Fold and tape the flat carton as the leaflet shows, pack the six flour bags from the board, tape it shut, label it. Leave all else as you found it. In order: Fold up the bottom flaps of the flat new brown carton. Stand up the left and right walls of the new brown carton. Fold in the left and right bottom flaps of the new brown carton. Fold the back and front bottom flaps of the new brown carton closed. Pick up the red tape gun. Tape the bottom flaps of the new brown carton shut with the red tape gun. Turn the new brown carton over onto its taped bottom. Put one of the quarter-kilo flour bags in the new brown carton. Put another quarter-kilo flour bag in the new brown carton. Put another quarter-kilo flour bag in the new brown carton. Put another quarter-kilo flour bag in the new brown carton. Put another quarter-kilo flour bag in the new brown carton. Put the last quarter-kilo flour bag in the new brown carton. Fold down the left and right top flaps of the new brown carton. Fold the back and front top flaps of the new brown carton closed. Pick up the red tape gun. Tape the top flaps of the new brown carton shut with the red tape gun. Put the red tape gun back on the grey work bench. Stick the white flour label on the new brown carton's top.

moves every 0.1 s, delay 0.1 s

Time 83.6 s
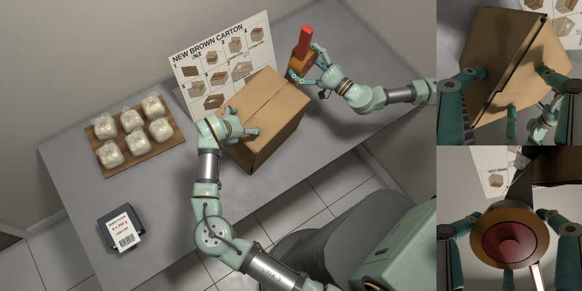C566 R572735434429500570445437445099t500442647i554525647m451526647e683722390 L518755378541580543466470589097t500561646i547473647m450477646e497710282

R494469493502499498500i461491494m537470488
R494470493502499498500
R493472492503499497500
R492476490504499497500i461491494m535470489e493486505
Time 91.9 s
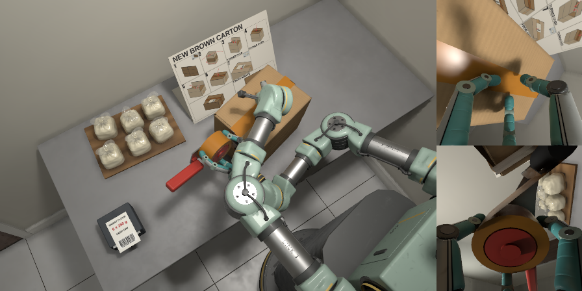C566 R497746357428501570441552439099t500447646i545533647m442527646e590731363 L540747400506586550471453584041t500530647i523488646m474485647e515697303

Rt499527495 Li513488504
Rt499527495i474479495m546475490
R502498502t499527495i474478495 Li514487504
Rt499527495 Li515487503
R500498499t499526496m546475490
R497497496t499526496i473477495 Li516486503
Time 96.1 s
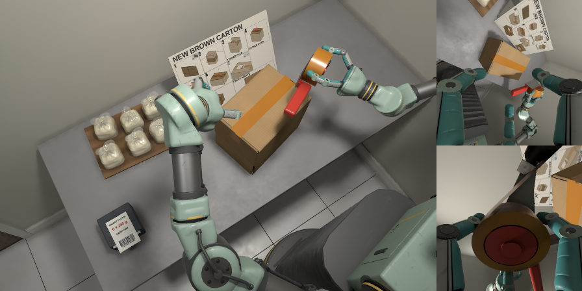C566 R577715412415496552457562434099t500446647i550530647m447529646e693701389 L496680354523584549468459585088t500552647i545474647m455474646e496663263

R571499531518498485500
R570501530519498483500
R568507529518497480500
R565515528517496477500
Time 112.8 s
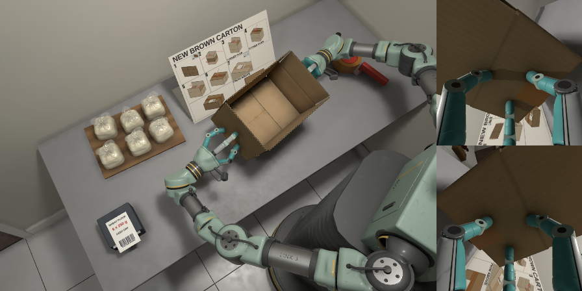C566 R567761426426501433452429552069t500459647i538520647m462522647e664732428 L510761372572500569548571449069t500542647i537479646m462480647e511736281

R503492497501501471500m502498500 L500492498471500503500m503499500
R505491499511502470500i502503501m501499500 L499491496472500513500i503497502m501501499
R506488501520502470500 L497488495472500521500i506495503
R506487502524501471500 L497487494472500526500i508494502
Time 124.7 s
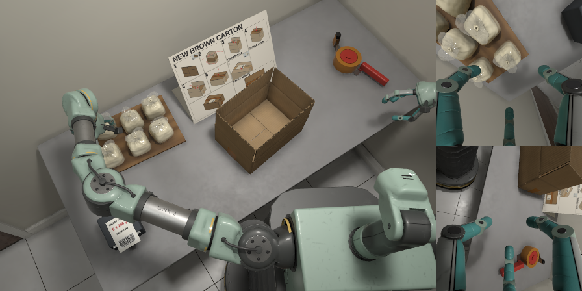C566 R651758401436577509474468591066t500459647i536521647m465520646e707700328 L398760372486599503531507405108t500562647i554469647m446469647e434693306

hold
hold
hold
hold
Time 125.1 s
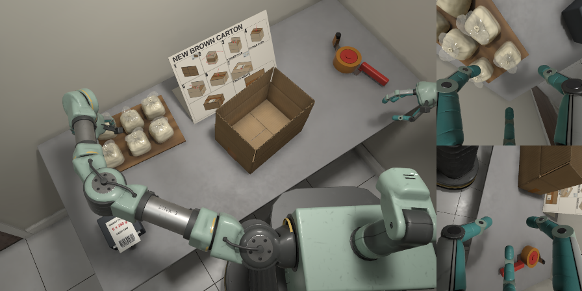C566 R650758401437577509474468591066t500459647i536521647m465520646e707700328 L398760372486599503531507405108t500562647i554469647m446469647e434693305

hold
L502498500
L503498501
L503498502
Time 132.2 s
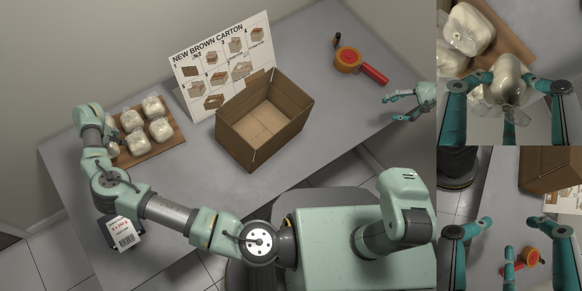C566 R650758401437577509474468591066t500459647i536521647m465520646e707700328 L398776373487599505519507402055t500535646i534480646m472484646e435700308

L512447500497516501500e500479497
L516456501496523501500e501482497
L521465502496530501500e501484497
L524472503495535501500e501488500
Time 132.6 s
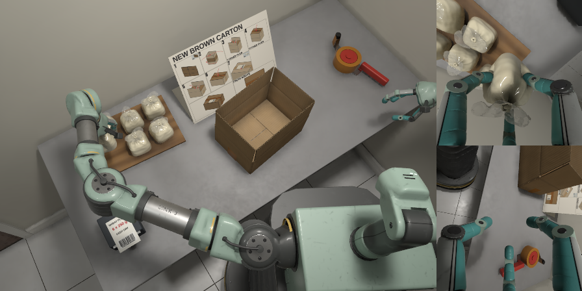C566 R650758401436577509474468591066t500459647i536521647m465520646e707700328 L400760374487599504505505400055t500535646i534480646m472484646e434693305

L525476503495538502500e501489500
L526478503494540502500
L527478503494540502500i488508497
L527478503494540502500
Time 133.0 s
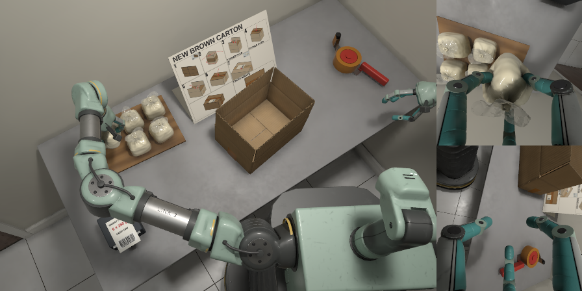C566 R650758401437577509474468591066t500459647i536521647m465520646e707700328 L407752375487599504467500405055t500535646i534480646m472484646e434689304

L527478503494540501500
L526479503494540501500
L526478503494540501500
L526478503495540501500
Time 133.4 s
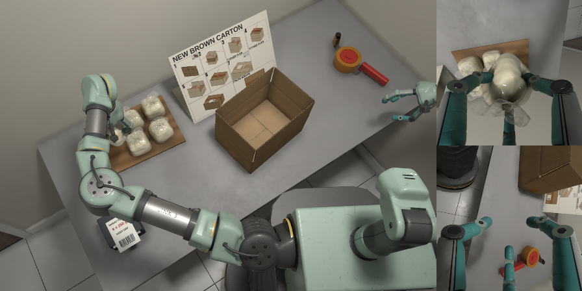C566 R650758401437577509474468591066t500459647i536521647m465520646e707700328 L415746376487599504431493428055t500535646i533480646m472484646e434686304

L527478503494540501500
L527479503494540501500
L527479503494540502500
L526479503495540501500e504493509
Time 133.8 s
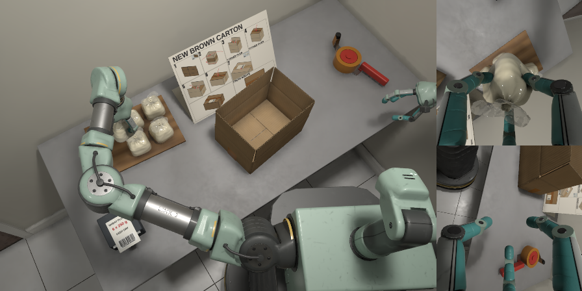C566 R650758401437577509474468591066t500459647i536521647m465520646e707700328 L423740377487599503408489463055t500535646i533480646m472484646e435683304

L526478503495540501500t500490498e504494509
L526478503495541501500
L526479503494541501500
L526479503494541502500t500490497i488508497m512507496
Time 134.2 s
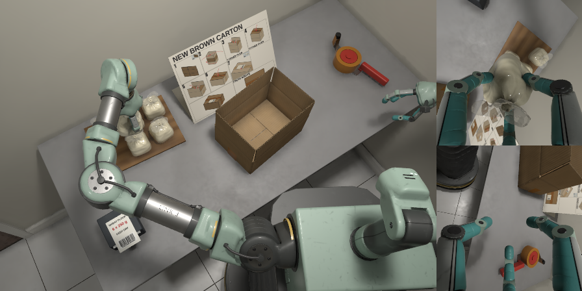C566 R650758401436577509474468591066t500459647i536521647m465520646e707700328 L431735379487599503401487506054t500535647i533480646m472484646e436681306

L527480503494540501500
L528482504495540501500
L528485504495540501500
L529489504494540501500
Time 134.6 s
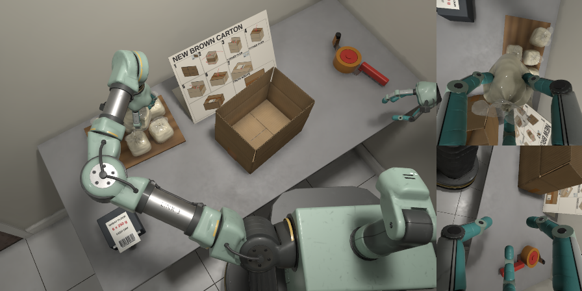C566 R650758401436577509474468591066t500459647i536521647m465520646e707700328 L439729380487599503413487548053t500535647i533480646m473484646e438677308

L530492504494540501500
L531495504494540501500
L532496504495540501500
L532497504495540501500
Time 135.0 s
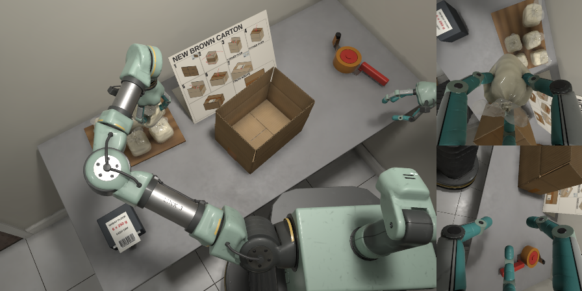C566 R650758401436577509474468591066t500459647i536521647m465520646e707700328 L448727382487599502441490580053t500535647i533480646m473484646e440673311

L533498504495540501500
L532498504495540501500
L532498504495540501500e513488517
L532498504495540501500
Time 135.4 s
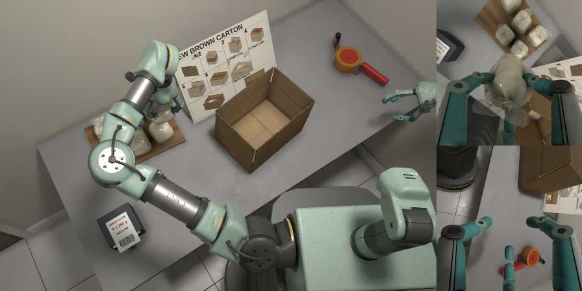C566 R650758401436577509474468591066t500459647i536521647m465520646e707700328 L458727383486599503480495598053t500535647i533480646m473485646e443671315

L532498504494540501500
L532498504494540501500
L532498504494540501500
L531498504495540500500
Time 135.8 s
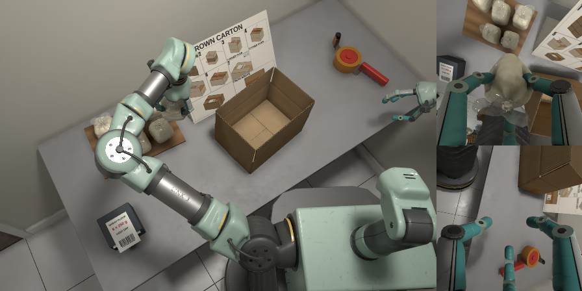C566 R650759401436577509474468591066t500459647i536521647m465520646e707700328 L468727385486599502523501597053t500535647i532480646m473485646e446667319

L532498504495540500500
L531498504495540500500
L532498503494540501500
L532498504494540501500
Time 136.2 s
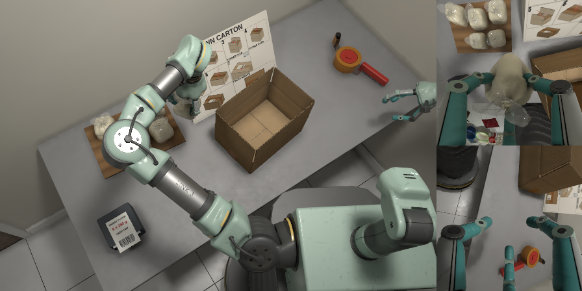C566 R651759401436577509474468591066t500459647i536521647m465520646e707700328 L477727387487599502561506579053t500535647i532480646m473485646e450665323

L532498504494540501500
L532498504495540500500
L531498504495540500500
L531498504495540500500
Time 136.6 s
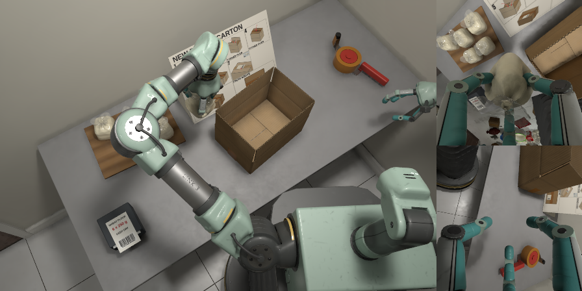C566 R651759401436577509474468591066t500459647i536521647m465520646e707700328 L487727388486599502588512546053t500535647i532480646m473485646e456662329

L531498504495540501500
L531498504494540501500
L531498504494540501500
L531498504494540500500
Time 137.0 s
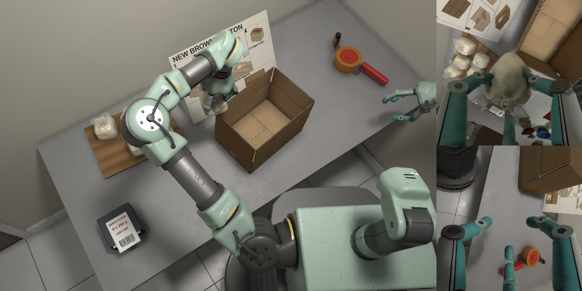C566 R651759401436577509474468591066t500459647i536521647m465520646e707700328 L497727390486599502599514505053t500535647i532480646m473485646e461660333

L531498504495540500500
L531498504495540500500
L531498504495540500500
L531498504494540500500
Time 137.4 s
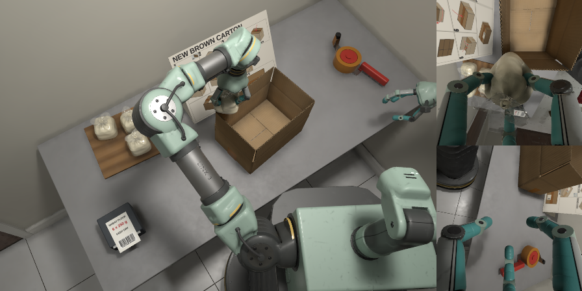C566 R651759401436577509474468591066t500459647i536521647m465520646e707700328 L507726391486599502592513462053t500535647i532479646m473485646e467658338

L531498504494540500500
L530498504495539500500
L527498503495536500500
L522498502496530500500
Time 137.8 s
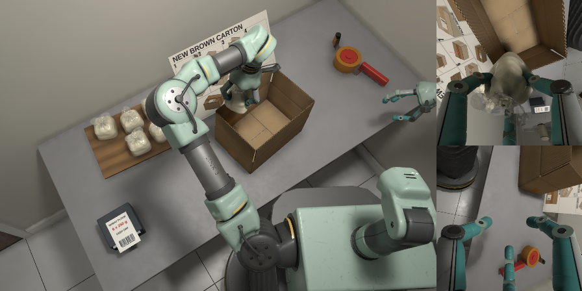C566 R651759401436577509474468591066t500459647i536521647m465520646e707700328 L516726393486599501567510427053t500535647i532479646m473485646e475657343

L516498501497522500500
L511499500498515500500
hold
hold
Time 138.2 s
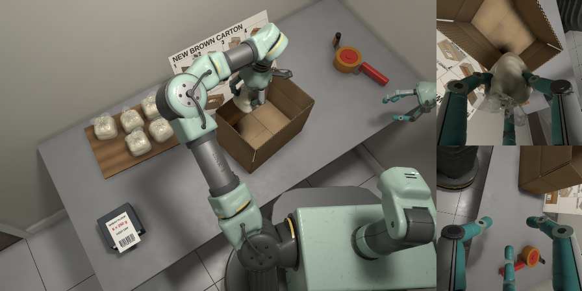C566 R651759401436577509474468591066t500459647i536521647m465520646e707700328 L523726394486599501545507411053t500535647i532479646m473485646e479656345

L500498499
hold
hold
hold
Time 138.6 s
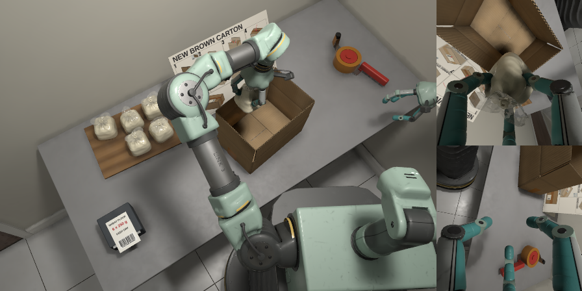C566 R651759401436577509474468591066t500459647i536521647m465520646e707700328 L523727394486599501542507409053t500535647i532479646m474484646e480656346

hold
L498499498
L496500498
hold
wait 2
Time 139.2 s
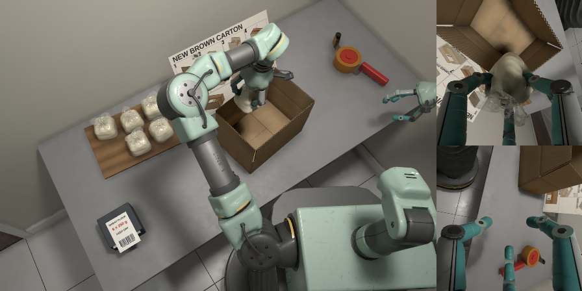C566 R651759401436577509474468591066t500459647i536521647m465520646e707700328 L523727394486599501542507409053t500535647i532479646m474484646e480656346

hold
hold
L499503499
L499511499
L498523499
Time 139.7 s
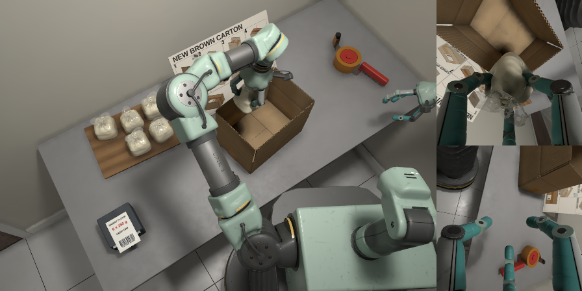C566 R651759401436577509474468591066t500459647i536521647m465520646e707700328 L523727394486599501542507409053t500535647i532479646m474484646e479656346

L497535498
L496548498500499500500
L496557498
L494562498
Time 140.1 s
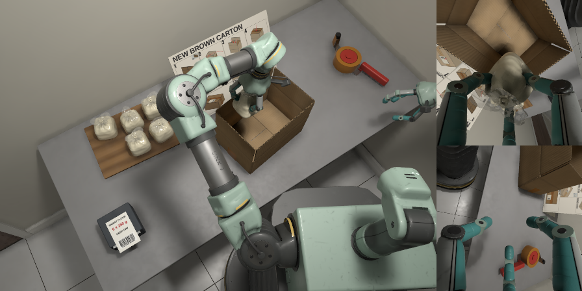C566 R651759401436577509474468591066t500459647i536521647m465520646e707700328 L522737394486599501542507409053t500535647i532479646m474484646e478662348

L493562497
L491559497
L490556496
L489552495
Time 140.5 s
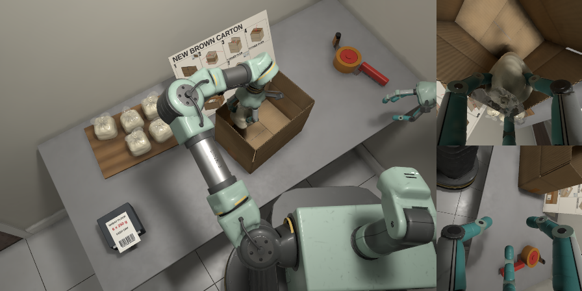C566 R651759401436577509474468591066t500459647i536521647m465520646e707700328 L521756394486599500543506410053t500535647i532479646m474484646e477673352

L489549495
L489546496
L491543496
L493540497
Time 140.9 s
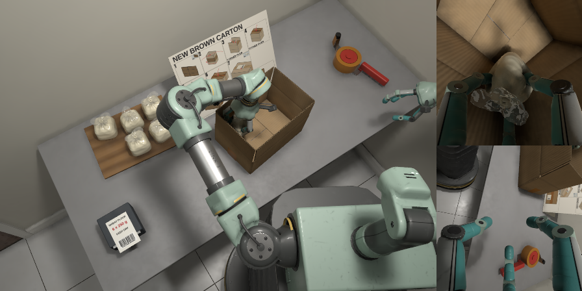C566 R651759401436577509474468591066t500459647i536521647m465520646e707700328 L518772393486599500543506410053t500535647i532479646m474485646e475683354

L494537497
L496534497
L497531498
L498527498
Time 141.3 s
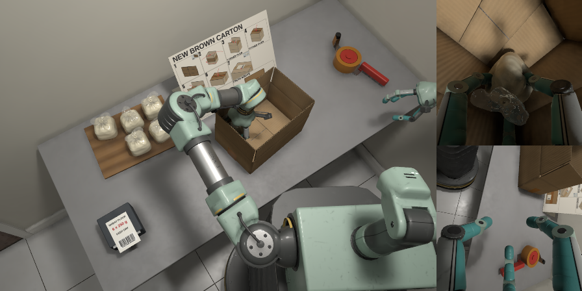C566 R651759401436577509474468591066t500459647i536521647m465520646e707700328 L516785393486599501543506410053t500535647i532479646m474485646e474691355

L499522498
L499516498
L499511499
L499506499
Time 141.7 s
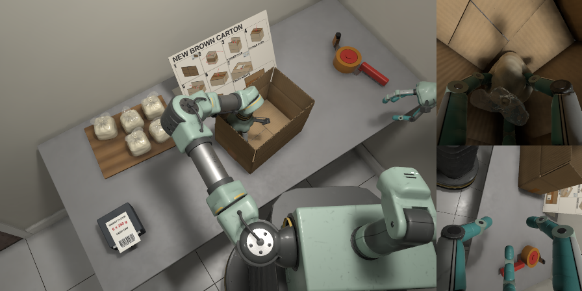C566 R651759401436577509474468591066t500459647i536521647m465520646e707700328 L515793393486599501543507410053t500535647i532479646m474485646e475697356

hold
hold
hold
hold
hold
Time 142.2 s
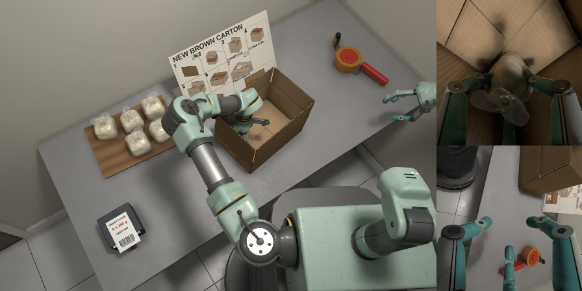C566 R651759401436577509474468591066t500459647i536521647m465520646e707700328 L515795393486599501543507410053t500535647i532479646m474485646e476698356

hold
Lt500491498i491508497m508505497
Lt500499499i498505499m499500499
Lt500508500i505500500m490494501
Lt500509500i507499500m488493500
Lt500507500i506499500m490494500
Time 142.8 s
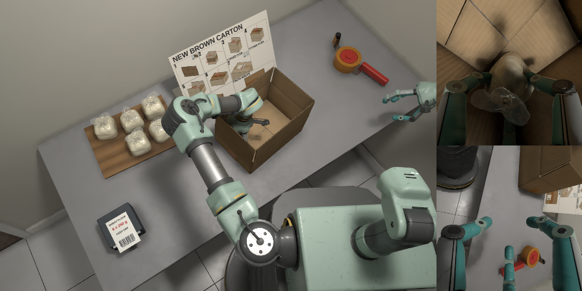C566 R651759401436577509474468591066t500459647i536521647m465520646e707700328 L515795393486599501543507410063t500540647i535478647m468482647e476698356

Lm493496499
Lt500501500i502499500
Lm500499500
L499498499m502501500
